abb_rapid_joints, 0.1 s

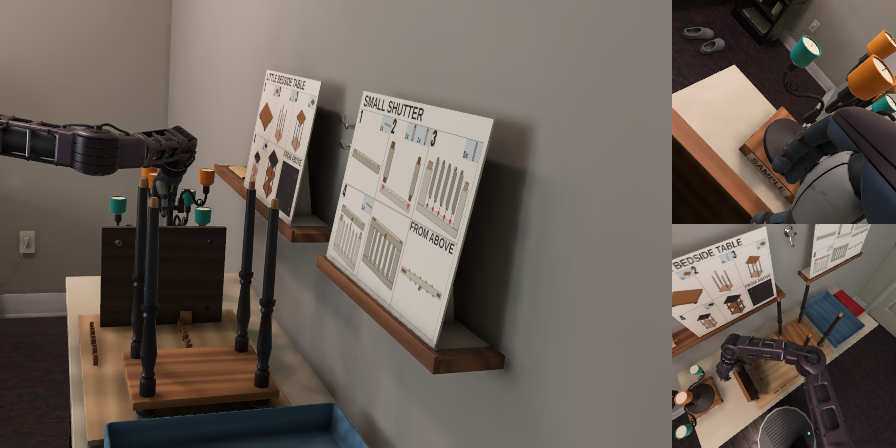R joints 85 32 -86 81 112 -69 -54, 515 -41 285, 0 -6 -100, -13 99 -6, 32, tips 13 17 105, 18 62 106, 3 62 105, -11 63 102, -23 64 92. Torso joints 762. Base. Camera 264 -1847 707, 36 91 -23, 93 -35 9
MoveAbsJ [84.6,32.0,-86.0,80.9,112.2,-69.3,-53.7], vmax, fine, tool0;
g_MoveTo 32.0;
Set_thumb [12.5,17.2,104.8];
Set_index [17.7,61.9,105.7];
Set_middle [3.4,61.8,105.3];
Set_ring [-10.5,62.6,102.1];
Set_little [-23.4,64.1,91.9];
Set_torso [762.2];
Set_base [0.0,0.0,0.0];

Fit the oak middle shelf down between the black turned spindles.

MoveAbsJ [84.1,31.9,-86.4,80.7,112.1,-68.6,-54.1], vmax, fine, tool0;
g_MoveTo 31.9;
Set_thumb [12.6,17.3,104.9];
Set_index [17.7,61.7,105.8];
Set_middle [3.4,61.6,104.9];
Set_ring [-10.5,63.2,102.0];
Set_little [-23.3,64.7,91.9];
Set_base [0.0,-0.3,0.0];
